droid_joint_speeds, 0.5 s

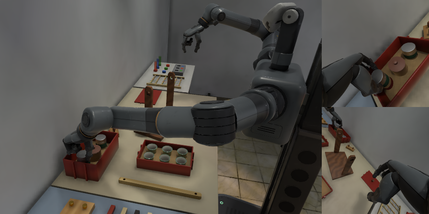R joints 127 111 -97 126 113 -68 13, 481 -280 336, 0 0 -100, 88 48 -1, 28, tips 17 16 123, 26 77 125, 6 44 75, -13 41 67. L joints 73 94 -88 99 85 -35 25, 625 450 86, 1 -1 -100, -100 4 -1, 23, tips 17 -20 123, 26 -74 125, 6 -45 63, -14 -43 56. Torso joints 520. Base. Camera 112 943 636, 35 -82 -46, -91 -41 4

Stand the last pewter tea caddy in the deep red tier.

[0.00, 0.00, 0.00, 0.00, 0.00, 0.00, 0.00, 0.70, 0.000, 0.000, 0.000, 0.000, 0.000, 0.000, 0.000, 0.000, 0.000, 0.000, 0.000, 0.000, -0.02, -0.01, -0.01, 0.01, -0.06, 0.02, 0.05, 0.92, -0.003, 0.001, 0.000, 0.000, 0.000, 0.000, 0.000, 0.000, 0.000, 0.000, 0.000, 0.000, 0.000, 0.000, 0.000, 0.000]
